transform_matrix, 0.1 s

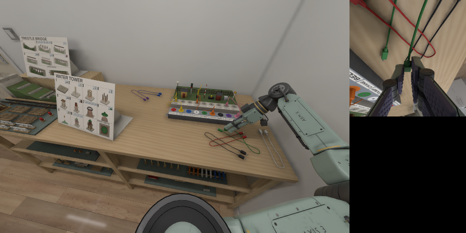R 681 -205 81, -6 57 -82, -95 21 22, 11. Base. Camera 238 13 531, 72 11 -68, 15 -99 0
matrix: -0.296 -0.953 -0.061 0.681 -0.798 0.211 0.565 -0.205 -0.526 0.216 -0.823 0.081; gripper: 0.011
base: 0.000 0.000 0.000

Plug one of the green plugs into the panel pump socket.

matrix: -0.072 -0.981 -0.180 0.670 -0.922 -0.003 0.388 -0.221 -0.381 0.194 -0.904 0.127; gripper: 0.000
